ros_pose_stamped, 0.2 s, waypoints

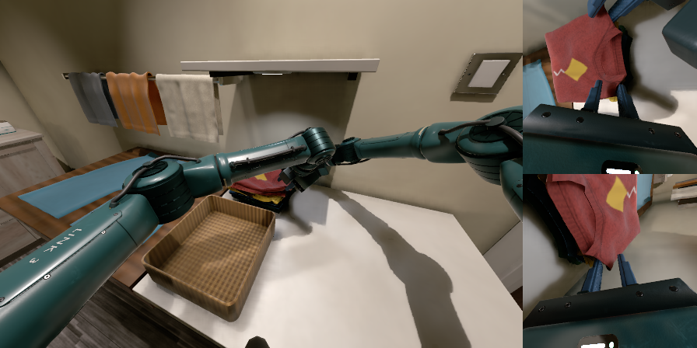R 695 -136 107, 47 71 -52, 19 49 85, 28. L 572 -86 117, 55 18 -81, -58 -62 -53, 28. Base. Head -1 31. Camera 119 -2 426, 85 -2 -52, -2 -100 0
right_pose: {position: {x: 0.6953, y: -0.1359, z: 0.1071}, orientation: {x: 0.204, y: 0.848, z: 0.459, w: 0.167}}
right_gripper: {position: 0.0281}
left_pose: {position: {x: 0.5717, y: -0.0857, z: 0.1174}, orientation: {x: -0.871, y: 0.386, z: -0.226, w: 0.204}}
left_gripper: {position: 0.0277}
base: {forward: 0.0000, left: 0.0000, turn_left: 0.000}
head: {pan: -0.020, tilt: 0.548}

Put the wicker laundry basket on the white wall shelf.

right_pose: {position: {x: 0.6890, y: -0.1488, z: 0.1121}, orientation: {x: 0.204, y: 0.849, z: 0.459, w: 0.167}}
left_pose: {position: {x: 0.5654, y: -0.0986, z: 0.1224}, orientation: {x: -0.871, y: 0.386, z: -0.226, w: 0.204}}
base: {forward: -0.0002, left: 0.0000, turn_left: 0.000}
